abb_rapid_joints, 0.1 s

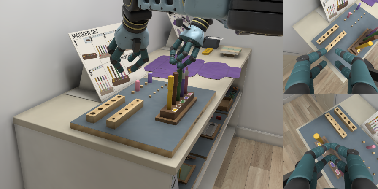R joints 62 34 -67 119 60 -76 112, 451 11 204, 31 44 -84, 82 -58 0, 0, tips 19 -5 131, 19 7 132, -19 6 131, -19 -7 131. L joints 110 73 -109 111 -79 56 -101, 520 250 249, 38 -38 -84, -71 -71 0, 19, tips 19 18 131, 19 -18 131, -19 -18 131, -19 18 131. Torso joints 729. Base. Camera 151 905 456, 41 -84 -37, -89 -45 3
T_ROB_R: MoveAbsJ [61.7,34.2,-66.6,118.8,59.6,-75.7,112.1], vmax, fine, tool0;
T_ROB_R: g_MoveTo 0.0;
T_ROB_R: Set_thumb [18.6,-5.4,131.5];
T_ROB_R: Set_index [18.6,6.8,131.6];
T_ROB_R: Set_middle [-18.6,5.8,131.1];
T_ROB_R: Set_ring [-18.6,-6.8,131.1];
T_ROB_L: MoveAbsJ [109.6,73.4,-108.8,110.8,-79.3,55.5,-100.5], vmax, fine, tool0;
T_ROB_L: g_MoveTo 19.4;
T_ROB_L: Set_thumb [18.6,17.7,131.4];
T_ROB_L: Set_index [18.6,-17.9,131.4];
T_ROB_L: Set_middle [-18.6,-18.1,131.3];
T_ROB_L: Set_ring [-18.6,18.3,131.1];
Set_torso [728.6];
Set_base [0.0,0.0,0.0];

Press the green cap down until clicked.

T_ROB_R: MoveAbsJ [60.8,34.1,-67.2,118.3,58.7,-74.8,111.8], vmax, fine, tool0;
T_ROB_R: Set_thumb [18.6,-1.2,129.6];
T_ROB_R: Set_index [18.6,0.7,128.6];
T_ROB_R: Set_middle [-18.6,1.1,129.3];
T_ROB_R: Set_ring [-18.6,-1.8,129.1];
T_ROB_L: MoveAbsJ [109.5,73.2,-108.8,110.6,-79.2,55.5,-100.6], vmax, fine, tool0;
T_ROB_L: g_MoveTo 19.3;
T_ROB_L: Set_index [18.6,-18.0,131.3];
T_ROB_L: Set_middle [-18.6,-18.0,131.2];
T_ROB_L: Set_ring [-18.6,18.5,131.1];
Set_base [0.0,0.2,0.0];
